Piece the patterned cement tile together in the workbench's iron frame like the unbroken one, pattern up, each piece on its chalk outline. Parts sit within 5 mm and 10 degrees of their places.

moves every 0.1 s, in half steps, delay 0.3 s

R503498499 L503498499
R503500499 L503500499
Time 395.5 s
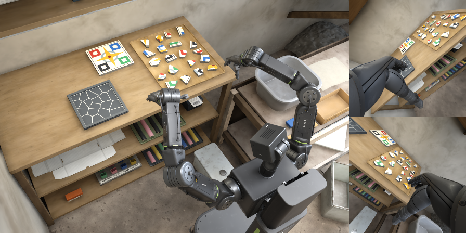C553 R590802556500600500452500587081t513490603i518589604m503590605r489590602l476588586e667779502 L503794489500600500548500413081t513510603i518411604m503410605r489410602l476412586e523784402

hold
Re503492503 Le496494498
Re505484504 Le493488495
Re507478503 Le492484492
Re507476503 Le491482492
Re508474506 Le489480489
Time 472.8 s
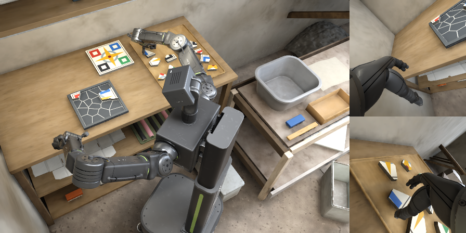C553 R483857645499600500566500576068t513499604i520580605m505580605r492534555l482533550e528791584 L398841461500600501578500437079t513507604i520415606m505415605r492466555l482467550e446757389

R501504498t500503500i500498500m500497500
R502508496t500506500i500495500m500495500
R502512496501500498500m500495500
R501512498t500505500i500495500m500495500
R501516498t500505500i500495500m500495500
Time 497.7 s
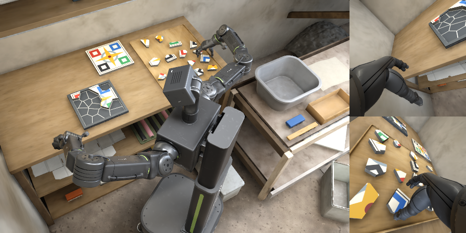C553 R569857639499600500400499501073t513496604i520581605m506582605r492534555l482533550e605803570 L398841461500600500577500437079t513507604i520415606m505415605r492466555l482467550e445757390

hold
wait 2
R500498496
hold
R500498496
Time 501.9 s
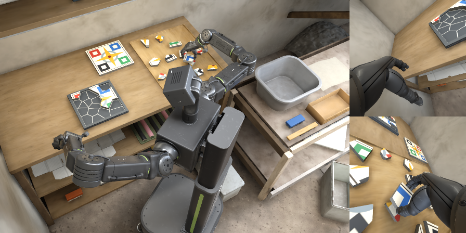C553 R540851626501600500402501520051t513507605i520571605m506570605r492535547l482535543e609799566 L398840461500600500578500437079t513507604i520415606m505415605r492466555l482467550e445757390

R360496436501526503500
R360496436501526503500
R362498436499526502500
R362496436499526502500
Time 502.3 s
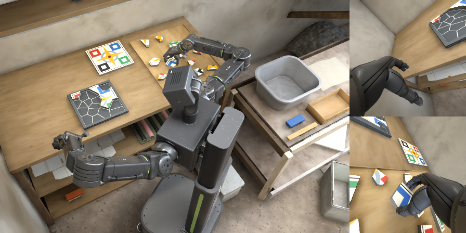C553 R515851615501600500407501536051t513507605i520571605m506570605r492536547l482535543e602797573 L398841461500600501578500437079t513507604i520415606m505415605r492466555l482467550e446757390

R362496436499528502500
R362496436501528503500
R362498436501528503500e350508531
R362498436501526503500
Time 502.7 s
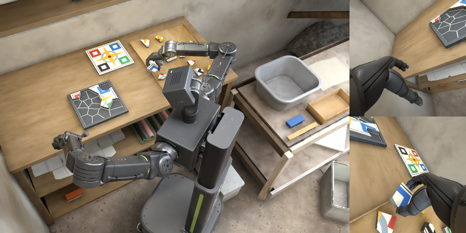C553 R490851603501600500414501550051t513507605i520570605m506570605r492536547l482535543e584799583 L398841461500600500578500437079t513507604i520415606m505415605r492466555l482467550e446757390

R362496436501526503500
R365502435500526500500
R366508436500526500500e336494471
R376512440500524500500e345470460
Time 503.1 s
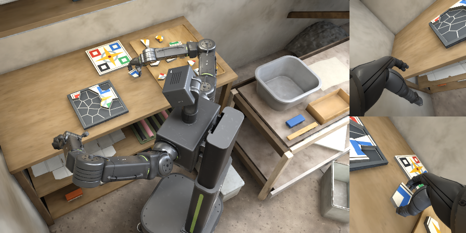C553 R464851592500600500423500564051t513507605i520570605m506570605r492536547l482535543e557801589 L398841461500600500578500437079t513507604i520415606m505415605r492466555l482467550e446757390

R391512449501522503500e361458449
R416510462501518503500e397460451
R441508475501512503500e424470459
R468504488e455486474
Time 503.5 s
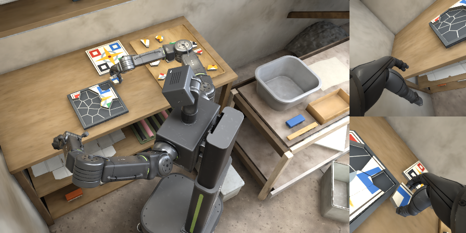C553 R440853580501600499435501576051t513507605i520570605m506570605r492536547l482535543e528800585 L398841461500600500578500437079t513507604i520415606m505415605r492466555l482467550e446757390

Re481492488
R500500500500502500500
hold
hold
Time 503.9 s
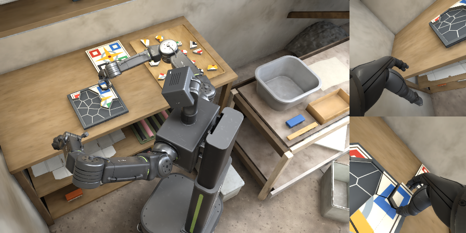C553 R427855575500600500441500581051t513507605i520570605m506570605r492536547l482535543e513794577 L398841461500600501578500437079t513507604i520415606m505415605r492466555l482467550e446757389

hold
hold
R504498502
R506498502
hold
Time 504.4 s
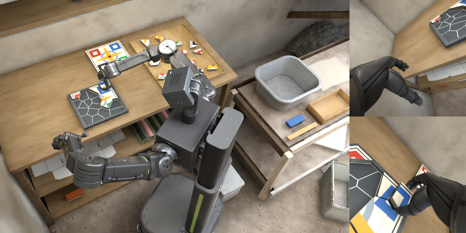C553 R426855574500600500442500581051t513507605i520570605m506570605r492536547l482535543e512794577 L398841461500600501578500437079t513507604i520415606m505415605r492466555l482467550e446757389

hold
hold
hold
hold
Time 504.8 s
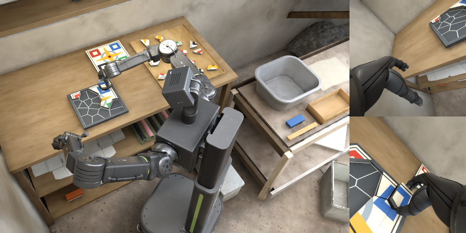C553 R427855575500600500442500581051t513507605i520570605m506570605r492536547l482535543e513794577 L398841461500600501578500437079t513507604i520415606m505415605r492466555l482467550e446757389

hold
R502502501
R502508501501502498500
R502512501
R503512499
R503510499
R503508497
R501504498
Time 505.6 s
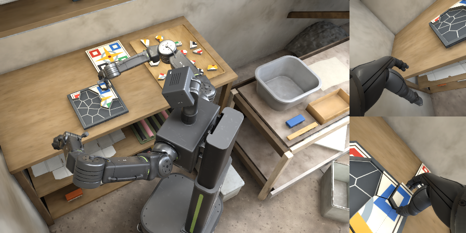C553 R427857575501600500443500582051t513507605i520570605m506570605r492536547l482535543e512795576 L398841461500600501578500437079t513507604i520415606m505415605r492466555l482467550e446757389

hold
hold
R503498499
hold
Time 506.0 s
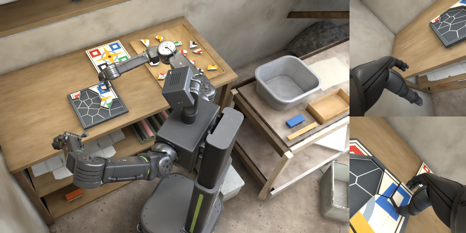C553 R427858575501600500443500582051t513507605i520570605m506570605r492536547l482535543e512796576 L398841461500600501578500437079t513507604i520415606m505415605r492466555l482467550e446757389

Rt500512499i500494500m499495499
Rt500504500i500498500m500498500
Rt500499500i500501500m500501500
Rt500499500i500501500m500501500
Rt500498500i500502500m500502500
Rt500498500i500503500m500503500
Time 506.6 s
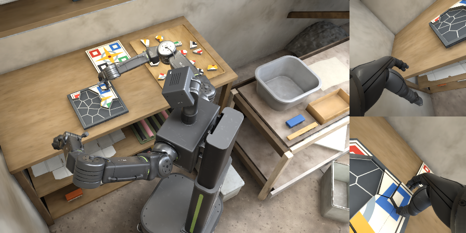C553 R427858575501600500443500582052t513506605i521571605m506570606r492536547l482535543e512796576 L398841461500600501578500437079t513507604i520415606m505415605r492466555l482467550e446757389

Rt500493500i500508500m500509500r500498502l500500501
Rt500493500i500508500m500509500r500499505l500499504
Rr500499504l500499503
Rr500500503l501499505
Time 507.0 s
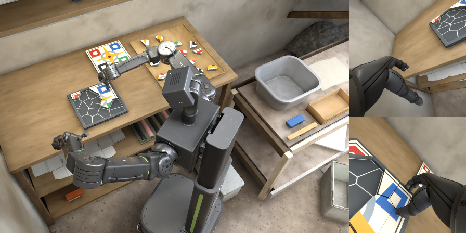C553 R427858575501600500443500582057t513504605i521574605m506573606r492535547l482535543e512796576 L398841461500600501578500437079t513507604i520415606m505415605r492466555l482467550e446757389

Ri499501500r500501503
Rr500500503l501499503
R503496499l500499502
Rr500500502l500500501
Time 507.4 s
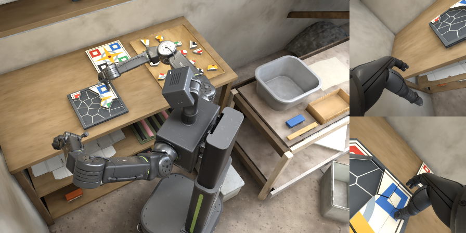C553 R427858575501600500443500582071t513497605i521581605m506581606r492534551l482533547e512796576 L398841461500600501578500437079t513507604i520415606m505415605r492466555l482467550e446757389

R502492501r500500502l500500501
R502488501
R502482501
R506478501e500486500
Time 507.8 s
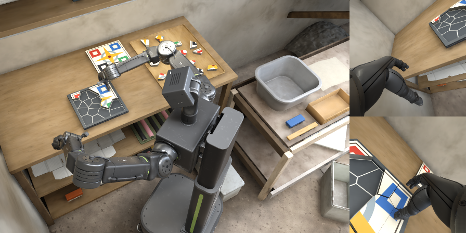C553 R427858575501600500443500582071t513497605i520581605m506581606r492534554l482533550e512796576 L398841461500600501578500437079t513507604i520415606m505415605r492466555l482467550e446757389

R512476503e504478502
R528478510500498500500e524468510
R549482517500494500500e545472522
R577486529500492500500
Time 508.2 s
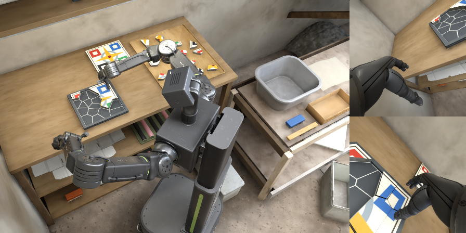C553 R427855575501600501443500582071t513497605i520581605m506581606r492534556l482533550e512794576 L398841461500600501578500437079t513507604i520415606m505415605r492466555l482467550e446757390

R602488537500488500500
R624492545500486500500
R638496548500484500500
R646500550498484499500
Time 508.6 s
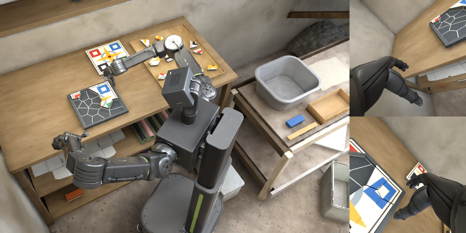C553 R437852579501600501440500580071t513497605i520581605m506581606r492534556l482533550e520789580 L398841461501600501578500437079t513507604i520415606m505415605r492466555l482467550e446757389

R650500551498484499500
R651500549501484498500
R650500547501484498500
R650500545501482498500
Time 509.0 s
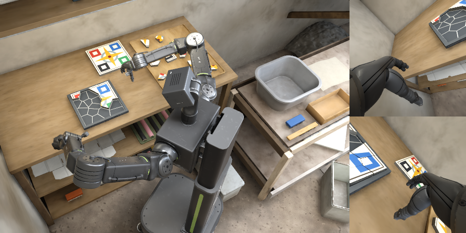C553 R461851588500600501432499574071t513497605i520581605m506581606r492534556l482533550e546791588 L398841461501600501578500437079t513507604i520415606m505415605r492466555l482467550e446757389

R650500545498482499500
R652500546498484499500
R651500543500484500500
R652500541501484498500e618544407
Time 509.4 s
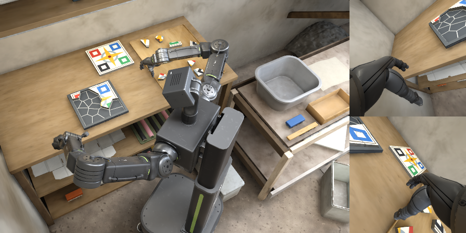C553 R488851597500600501425499566071t513497605i520581605m506581606r492534556l482533550e577798585 L398841461501600501578500437079t513507604i520415606m505415605r492466555l482467550e446757390

R650498541501484498500e599540405
R651498539501484498500e581536407
R651498539500484500500e566530411
R654500538500484500500e555524417
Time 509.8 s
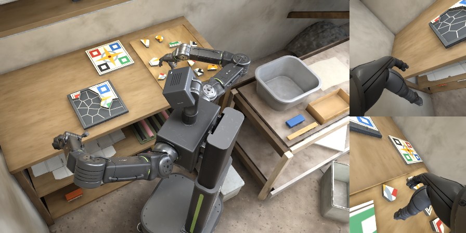C553 R515851605500600501418499558071t513497605i520581605m506581606r492534556l482533550e603807571 L398841461500600501578500437079t513507604i520415606m505415605r492466555l482467550e446757390

R653502535499482497500e541522430
R653506533499482497500e529520443
R650510532501484498500e519518456
R640518529500486500500e513508469
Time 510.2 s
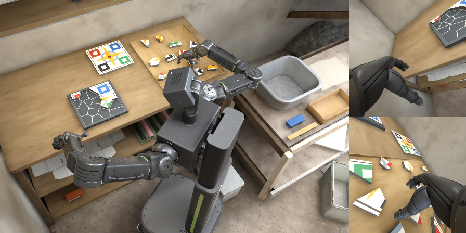C553 R542851612499600501413499549071t513497605i520581605m506581606r492534556l482533550e617813554 L398841461501600501578500437079t513507604i520415606m505415605r492466555l482467550e446757390

R624522525501486498500e511488485
R598522520499488497500e508474497
R570516515501492498500
R540508508
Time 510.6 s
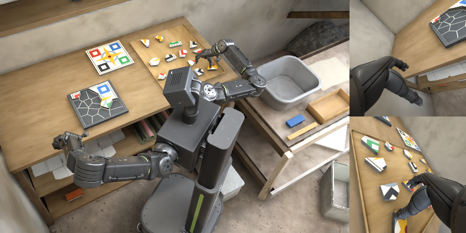C553 R568854618499600500408499540071t513497605i520581605m506581606r492534556l482533550e622816545 L398841461500600501578500437079t513507604i520415606m505415605r492466555l482467550e446757390

hold
hold
hold
hold
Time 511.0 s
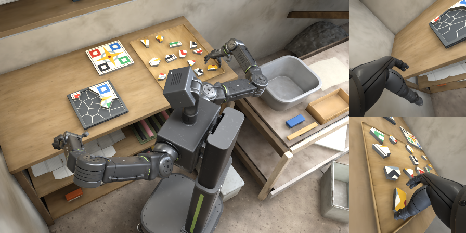C553 R580857621499600500407499536071t513497605i520581605m506581606r492534556l482533550e623814544 L398841461500600501578500437079t513507604i520415606m505415605r492466555l482467550e446757390

hold
hold
R500498496
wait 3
R498510499t500502500i500498500m500498500
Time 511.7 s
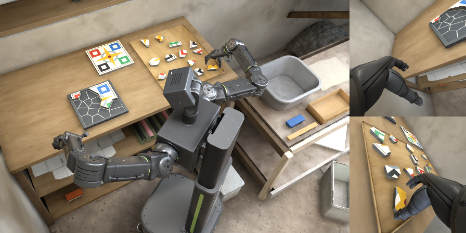C553 R580857621500600500407500536071t513497605i520581605m506581606r492534556l482533550e623814544 L398841461500600501578500437079t513507604i520415606m505415605r492466555l482467550e446757390

R498520499498498499500t500504500i500495500m500495500
R500526500t500504500
R501526498t500504500i500496500m500495500
R501518498t500504500i500495500m500495500
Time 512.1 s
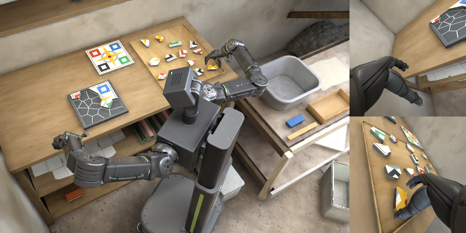C553 R579858621500600500407500536069t513498605i520580605m506580606r492534556l482533550e623814544 L398841461500600501578500437079t513507604i520415606m505415605r492466555l482467550e446757390

R501510498t500504500m500495500
Rt500504500i500496500m500495500
Rt500504500i500495500m500495500
Rt500504500m500495500
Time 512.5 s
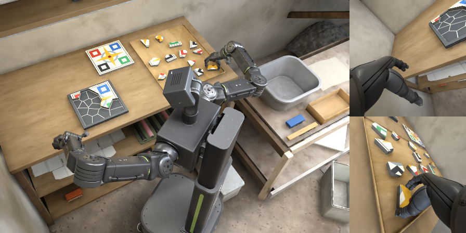C553 R579862621500600499406500535058t513503605i520574605m506573606r492534556l482533550e622815544 L398841461500600501578500437079t513507604i520415606m505415605r492466555l482467550e446757390

Rt500499500i500495500m500500499
Ri500499500
Rt500506500i500498500m500497499r500500499
Rt500514499i500496499m500493499r500500497l500500498
Rt501518499i500494499m500492499
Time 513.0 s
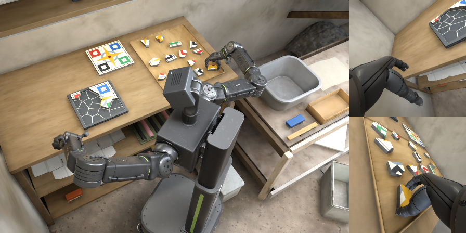C553 R579862621500600499406500535052t513505605i520569605m506570606r492534556l482533550e622815545 L398841461500600501578500437079t513507604i520415606m505415605r492466555l482467550e446757390

Rl501500498
Ri499492500m499490499r500500498l501500498
Rr499500498
Rr499500498l500500498
R502488496
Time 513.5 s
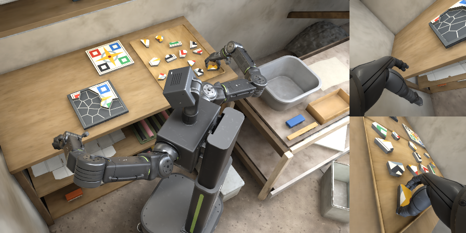C553 R579862621500600499406500535050t513507605i520569605m506569605r492534553l483533548e622815545 L398841461500600501578500437079t513507604i520415606m505415605r492466555l482467550e446757390

R501476498m500491498r500500498l500500498
R497464497
R491458496
R475458493t500517498i500493499r500501498l500501498
R454462491500502500500
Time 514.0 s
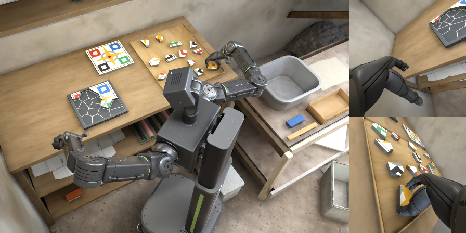C553 R579861621500600499406500535050t513506605i519568606m505569605r491534550l482533546e622814544 L398841461500600501578500437079t513507604i520415606m505415605r492466555l482467550e446757390

R426470486500504500500
R399478481
R376486475502504501500
R361494469502504501500r500501499l500501500e482486538
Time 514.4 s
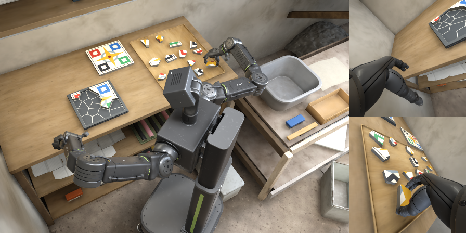C553 R575854620500600499406500535050t513506605i520568605m505569605r492535548l482534544e623812545 L398841461500600501578500437079t513507604i520415606m505415605r492466555l482467550e446757390

R355496462501506503500e472486549
R354498459e464486559
R356498456499504502500e456480566
R355498453499504502500e444480574
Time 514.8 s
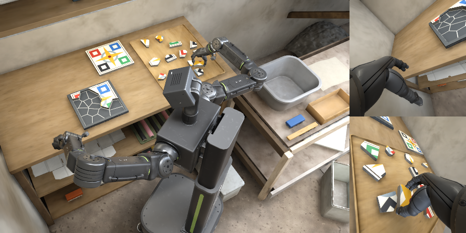C553 R555851616501600500407501538050t513506604i520568605m505569605r492535548l482534543e620808550 L398841461500600500578500437079t513507604i520415606m505415605r492466555l482467550e446757390

R356498449499506502500e435484576
R358498446e422484580
R359496444502506501500e407486580
R360498440
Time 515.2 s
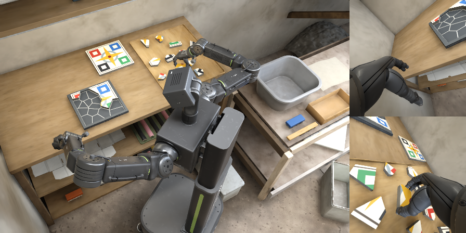C553 R528851609501600500409501541049t513506604i520568605m505569605r492536547l482535543e613805561 L398841461500600500578500437079t513507604i520415606m505415605r492466555l482467550e446757390

R361496438501506503500
R363498433
R364498431499506502500
R366498427
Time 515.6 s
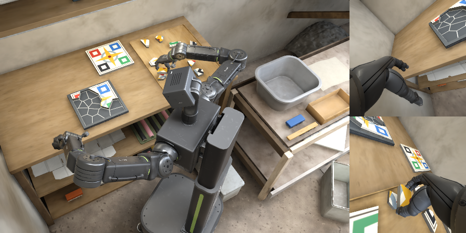C553 R502851599501600500410501544049t513506604i520568605m505569605r492536547l482535543e597802576 L398840461500600500578500437079t513507604i520415606m505415605r492466555l482467550e446757390

R368498426502506501500
R371498421502506501500e343482520
R373498420e345484505
R375496416502504501500e341488490
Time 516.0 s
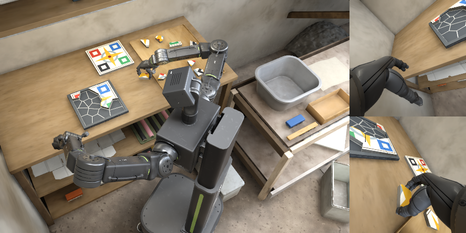C553 R478851586501600499411501546049t513506604i520568605m505569605r492536547l482535543e573798587 L398841461500600500578500437079t513507604i520415606m505415605r492466555l482467550e446757390

R376496414502506501500e345492477
R378498409499506502500e348494463
R381504408499506502500e356502451
R385508407e363504439
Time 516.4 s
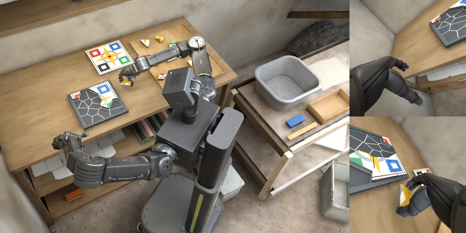C553 R454851572501600500413501549049t513506604i520568605m505569605r492536547l482535543e545796588 L398841461500600501578500437079t513507604i520415606m505415605r492466555l482467550e446757390

R397512410502504501500
R411514418502504501500
R432512436501504503500
R452510455
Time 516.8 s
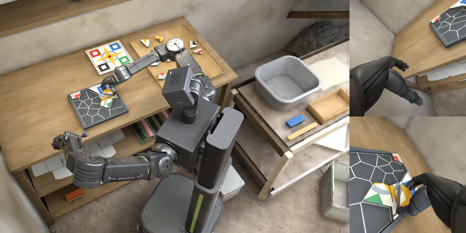C553 R432852555501600499415501552049t513506604i520568605m505569605r492536547l482535543e518795580 L398841461500600501578500437079t513507604i520415606m505415605r492466555l482467550e446757390

R473506476
hold
hold
hold
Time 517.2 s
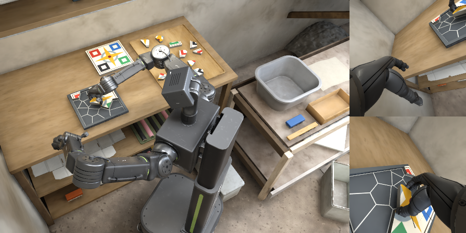C553 R419855542501600500416500554049t513506604i520568605m505569605r492536547l482535543e503798570 L398841461500600501578500437079t513507604i520415606m505415605r492466555l482467550e446757390

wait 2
R504498502
R505498504
hold
R504498502
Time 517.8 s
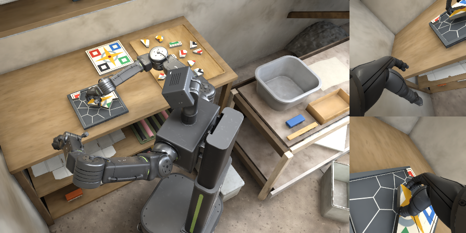C553 R417855541500600500416500554049t513506604i520568605m505569605r492536547l482535543e501798568 L398841461501600501578500437079t513507604i520415606m505415605r492466555l482467550e446757390

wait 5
R500504500500498500500t499517499m500491498
R497508501501496498500
R497512501
R499516502
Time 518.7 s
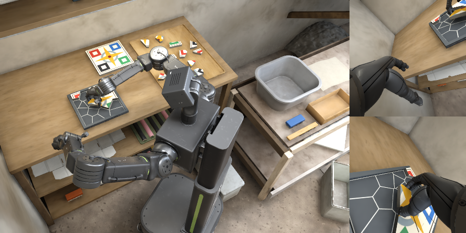C553 R417855541500600500416500554049t513506604i520568605m505569605r492536547l482535543e502798568 L398841461500600501578500437079t513507604i520415606m505415605r492466555l482467550e446757390

R502520501
R504520500
R504516500
R504510502t502517499
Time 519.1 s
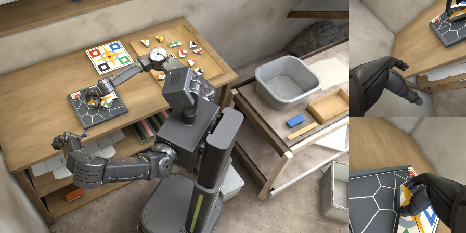C553 R416857541501600501415501552050t512506605i520568605m505569605r492536547l482535543e501800568 L398841461500600501578500437079t513507604i520415606m505415605r492466555l482467550e446757390

R502504501
hold
R502500501500498500500
hold
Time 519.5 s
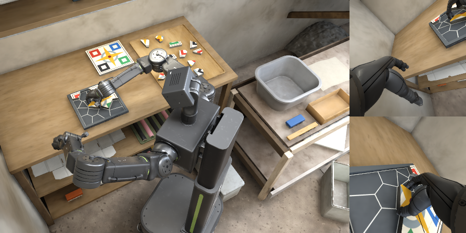C553 R417861541501600500415500552050t512506605i520567605m506569605r492536547l482535543e501801568 L398841461500600501578500437079t513507604i520415606m505415605r492466555l482467550e446757390

hold
Rt501513500i499495500m500493499
Rt500504500i500498500m500498500
Rt500499500i500501500m500501500
